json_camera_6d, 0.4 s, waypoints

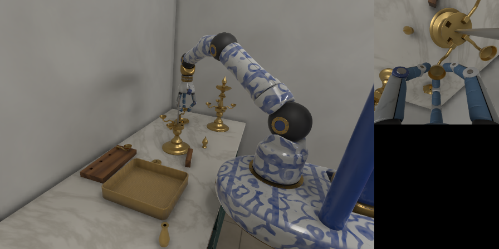R -12 -86 1122, -7 92 39, -94 -19 29, 28, tips 0 -22 146, 19 12 146, -20 10 146. Base. Camera 555, 7 -92 -39
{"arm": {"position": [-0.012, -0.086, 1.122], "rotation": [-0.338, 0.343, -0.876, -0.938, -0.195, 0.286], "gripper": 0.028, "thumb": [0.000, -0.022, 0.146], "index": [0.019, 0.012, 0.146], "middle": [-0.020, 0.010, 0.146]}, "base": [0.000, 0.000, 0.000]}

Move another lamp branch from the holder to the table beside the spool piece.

{"arm": {"position": [-0.013, -0.073, 1.123], "rotation": [-0.337, 0.325, -0.884, -0.939, -0.190, 0.288], "gripper": 0.013, "thumb": [0.000, -0.010, 0.141], "index": [0.003, 0.002, 0.138], "middle": [-0.003, 0.003, 0.138]}, "base": [0.000, 0.000, 0.000]}
